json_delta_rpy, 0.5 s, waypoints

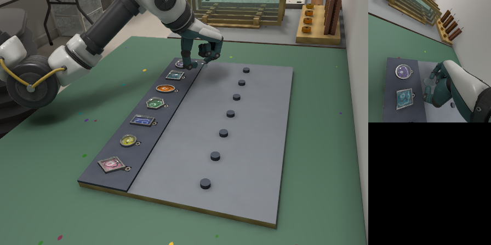R 560 -270 38, 0 -1 -100, 96 27 0, 12, tips 18 28 107, 18 64 108, 7 45 63, -10 42 57, -22 42 52. Base. Camera 308 -923 380, 23 78 -59, 94 -34 -8

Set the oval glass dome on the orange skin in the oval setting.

{"arm": {"position": {"x": -54.4, "y": -14.9, "z": 0.3}, "rotation": {"roll": 0.4, "pitch": -0.2, "yaw": 21.6}, "grip": 0.00, "thumb": {"thumb_x": 0.5, "thumb_y": 3.3, "thumb_z": -1.5}, "index": {"index_x": 0.8, "index_y": -5.0, "index_z": -2.2}, "middle": {"middle_x": 0.0, "middle_y": -0.5, "middle_z": 0.6}, "ring": {"ring_x": -0.2, "ring_y": 0.2, "ring_z": -0.3}, "little": {"little_x": 0.4, "little_y": 0.0, "little_z": 0.0}}}
